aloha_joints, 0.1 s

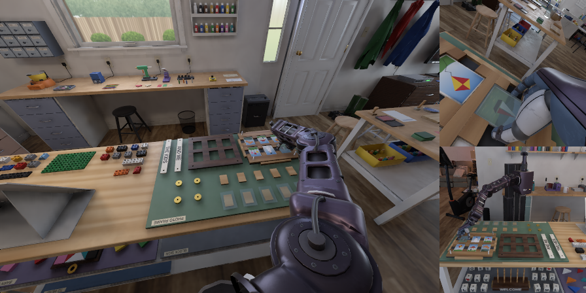R joints 66 72 -94 42 63 -61 111, 362 -716 32, 18 -11 -98, -51 -86 0, 36, tips 14 5 105, 13 70 105, 5 36 58, -9 35 51, -18 34 46. Torso joints 637. Base. Camera 116 -57 567, 59 -48 -65, -63 -77 0
[1.157, 1.264, -1.634, 0.732, 1.092, -1.064, 1.932, 0.44, 0.014, 0.005, 0.105, 0.013, 0.070, 0.105, 0.005, 0.036, 0.058, -0.009, 0.035, 0.051, -0.018, 0.034, 0.046, 0.637, 0.000, 0.000, 0.000]

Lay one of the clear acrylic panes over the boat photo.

[1.155, 1.263, -1.633, 0.729, 1.096, -1.066, 1.926, 0.41, 0.014, 0.006, 0.105, 0.013, 0.069, 0.106, 0.005, 0.036, 0.058, -0.008, 0.035, 0.051, -0.018, 0.033, 0.047, 0.637, 0.000, 0.000, 0.000]
